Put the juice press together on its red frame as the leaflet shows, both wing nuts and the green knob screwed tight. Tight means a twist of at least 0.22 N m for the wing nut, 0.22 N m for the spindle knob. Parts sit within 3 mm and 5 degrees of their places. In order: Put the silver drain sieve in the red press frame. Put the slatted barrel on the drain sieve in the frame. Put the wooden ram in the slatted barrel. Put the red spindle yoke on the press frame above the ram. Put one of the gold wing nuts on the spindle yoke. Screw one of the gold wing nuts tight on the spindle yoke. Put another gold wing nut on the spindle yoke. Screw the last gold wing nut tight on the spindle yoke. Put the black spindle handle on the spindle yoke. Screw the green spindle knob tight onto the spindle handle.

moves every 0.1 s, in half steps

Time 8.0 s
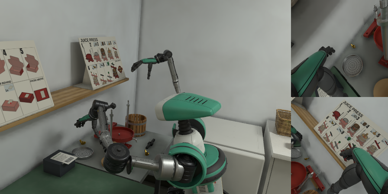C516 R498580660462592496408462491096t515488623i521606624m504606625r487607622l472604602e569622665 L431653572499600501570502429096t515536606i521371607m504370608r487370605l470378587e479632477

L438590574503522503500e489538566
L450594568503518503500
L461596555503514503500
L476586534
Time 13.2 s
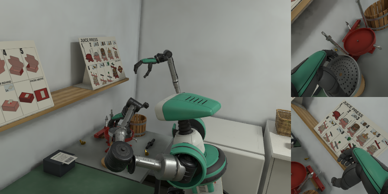C516 R498580660462592496408462491049t515515624i521579625m504579625r488580622l473582610e569622665 L479646571497600503566504425096t515523617i522387620m504386621r487389618l472393600e482625470

L599510564498498499500
L578506584
L556508600499504497500t498465508i497521505m502518503r503508503
L525508611501508498500
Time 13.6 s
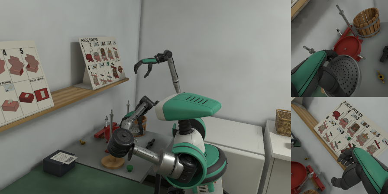C516 R498580661462592496408462491049t515515624i521579625m504579625r488580622l473582609e569622665 L493647589498600502566502425096t515524617i522387620m504386621r487389619l472393600e481620488

L501512614503510499500e510496598
L473518609502508501500r502510503
L451526600502506501500
L428532586502504501500
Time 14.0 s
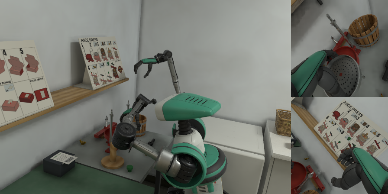C516 R498580661462592496408462491049t515515624i521579625m504579625r488580622l473582609e569622665 L487652611499600502562502421096t515524617i522387620m504386621r487389619l472393600e483621507

L418540572e510516547
L420550558502502501500t498466508m501519503r503510503e514496534
L434556546e512498527
L458552526e504508514
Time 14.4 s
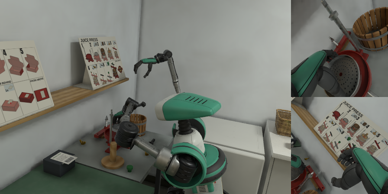C516 R498580660462592496408462491049t515515624i521579625m504579625r488580622l473582609e569622665 L473662622499600501560502420096t515524617i522387620m504386621r487389619l472393600e486622516

L480544510
L493524502t498467508i496520505r503511503
hold
L501500498
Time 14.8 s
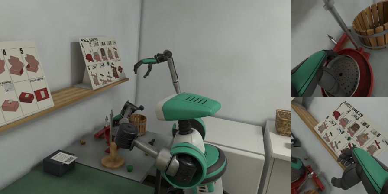C516 R498580660462592496408462491049t515515624i521579625m504579625r488580622l473582610e569622665 L471667623499600502561503420096t516524617i521387620m504386622r487389620l472393600e486625517

hold
L501498498502500501500
hold
L496498501503500499500
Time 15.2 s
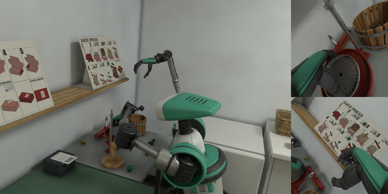C516 R498580660462592496408462491049t515515624i521579625m504579625r488580622l473582609e569622665 L471667623498600503560503420096t516524617i521387620m504386622r487389620l472393600e485625516

L490502505505500497500
L487508506507500498500
L492514506507500498500
L497518501
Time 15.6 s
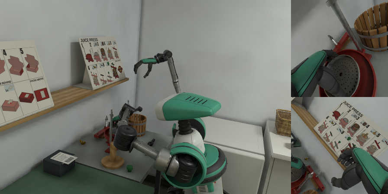C516 R498580661462592496408462491049t515515624i521579625m504579625r488580622l473582610e569622665 L469670624500600507560506421096t516524617i521387620m504386622r487389620l472393600e485627516

L500520500
L500516500
hold
hold
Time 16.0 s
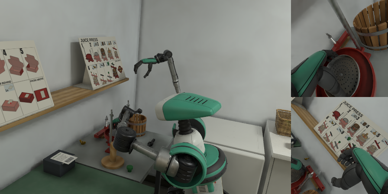C516 R498580660462592496408462491049t515515624i521579625m504579625r488580622l473582609e569622665 L470672624500600507560506421096t516524617i521387620m504387622r487390620l472393600e484629515

Lt496467508i496519505m502519503r503512503
hold
L500496500
L500492500
L501492498
L503494499
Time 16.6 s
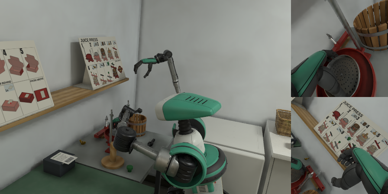C516 R498580661462592496408462491049t515515624i521579625m504579625r488580622l473582609e569622665 L469672624500600507560506421096t516525617i521388620m504387622r487390620l472393600e484628515

L503498499
L503502499
L503506499
hold
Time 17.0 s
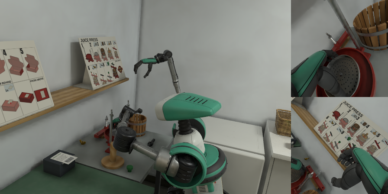C516 R498580661462592496408462491049t515515624i521579625m504579625r488580622l473582610e569622665 L470672624500600507561506421096t516525617i521388620m504387622r487390620l472393600e484629515

Lt495466508i496518505m502520503
hold
hold
Lt498481507i498509503m501510502r502506502
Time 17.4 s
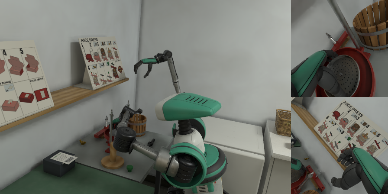C516 R498580661462592496408462491049t515515624i521579625m504579625r488580622l473582609e569622665 L470672624500600507561506421096t516525617i521387620m504387622r487390620l472393600e484629515

Lt501500500i500500499m500500499r500501500
Lt500501499i500499499m500499499r500499499l500499499
Lt500501499i500498499m500498499r500498499l500498499
Lt498502498i499499499m500499499r501498499l500497498
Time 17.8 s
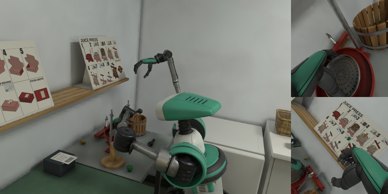C516 R498580660462592496408462491049t515515624i521579625m504579625r488580622l473582610e569622665 L470672624500600507561506421096t517527616i522385619m504384621r487388619l471391599e484629515

Lt499502498i500498498m500498498r501497498l500497498
Lt500506495i500492494m500491493r500489492l500490492
Lt499505496i500491494m500491493r500491493
Lt499503497r500491493l499492492
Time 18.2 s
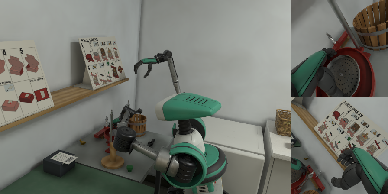C516 R498580660462592496408462491049t515515624i521579625m504579625r488580622l473582610e569622665 L470672624500600507560506421096t516532611i521377613m504376614r487378612l471382592e484629515

Lt499500500l499496496
Lr500497498
Lt500499501
L500484500
L500460500
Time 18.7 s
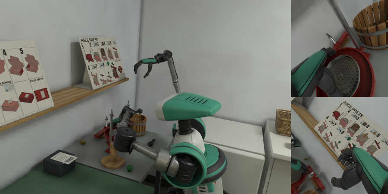C516 R498580661462592496408462491049t515515624i521579625m504579625r488580622l473582610e569622665 L470672624500600507561506421096t515531612i521376612m504375613r487375609l470379589e484628515

L503436499e510468503
L503422497e512462502
L517418487498502499500e511460493
L537420472498504499500e509454480
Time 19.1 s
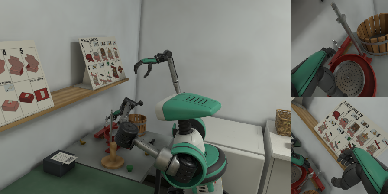C516 R498580661462592496408462491049t515515624i521579625m504579625r488580622l473582610e569622665 L471657623500600507560506420096t515531612i521376612m504375613r487375609l470379589e486622515

L560430452497506501500e504452455
L576438434497508501500e500454441
L579460412496510499500e493470424
L570476395496510499500
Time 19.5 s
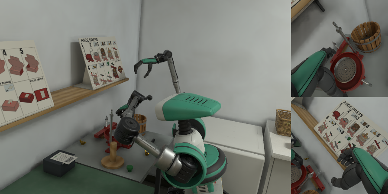C516 R498580661462592496408462491049t515515624i521579625m504579625r488580622l473582609e569622665 L485645611500600506556505417096t515531612i521376612m504375613r487375609l470379589e486613504

L553500383496508499500
L533514378496508499500
L506524380496506499500e494520384
L476528387496504499500
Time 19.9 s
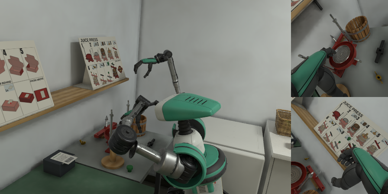C516 R498580660462592496408462491049t515515624i521579625m504579625r488580622l473582609e569622665 L492647587500600505552504415096t515531612i521376612m504375613r487375609l470379589e483615482

L445528398
L418532410496498499500
L399534423496496499500
L388538436496494501500e510538444
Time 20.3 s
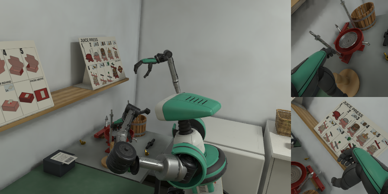C516 R498580660462592496408462491049t515515624i521579625m504579625r488580622l473582609e569622665 L477653568500600503552503415096t515531612i521376612m504375613r487375609l470379589e484624462

L385546454496492501500e504534468
L387556473496492501500e497530491
L391570494497492501500e489532509
L396578514497492501500
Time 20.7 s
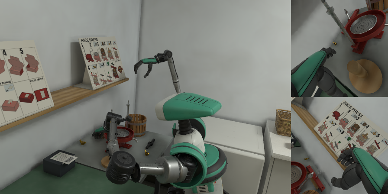C516 R498580660462592496408462491049t515515624i521579625m504579625r488580622l473582610e569622665 L454664561501600501557500418096t515531612i521376612m504375613r487375609l470379589e484631459

L408576523497492501500
L424564519499494502500
L448544510499496502500
L475520505
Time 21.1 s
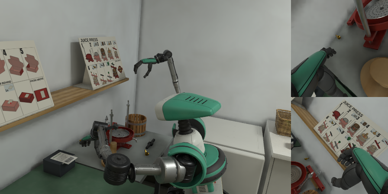C516 R497580661462592496408462491049t515515624i521579625m504579625r488580622l473582609e569622665 L438678565501600499560499420096t515531612i521376612m504375613r487375609l470379589e481637466

L495502503501498503500
hold
L502498501
hold
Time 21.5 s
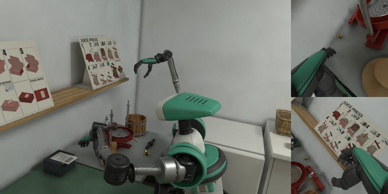C516 R498580660462592496408462491049t515515624i521579625m504579625r488580622l473582609e569622665 L437678565500600500561500420096t515531612i521376612m504375613r487375609l470379589e480637466

hold
L500498500
R504490499 L502488501
R507474498e488484498 L502472501e505506504
R509458497501500503500e486470498 L503456499e510502508
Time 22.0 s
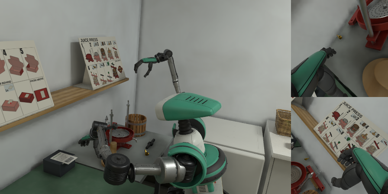C516 R498578660462592496408462491049t515515624i521579625m504579625r488580622l473582609e568620665 L437676565500600499560500420096t515531612i521376612m504375613r487375609l470379589e480638466

R508446496e490456497 L503444497501500503500e516490509
R507442498e490450492 L505444497e515482513
R502440501e489446490 L502442501e514476515
R497450501500500500500e492452491 L498452499e514472515
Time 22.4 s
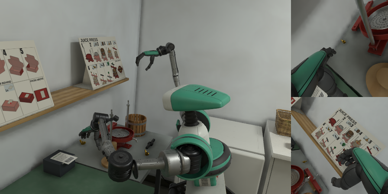C516 R500566660461592496409461491049t515515624i521579625m504579625r488580622l473582609e565610663 L438663565498600500560501420096t515531612i521376612m504375613r487375609l470379589e484634469

R497458501e498456493 L498458499e515470513
R500458500e502458494 L500458500e515470511
R500456500e502456494 L502458501e515470513
R501458498e502458494 L500460500500500500500e515468511
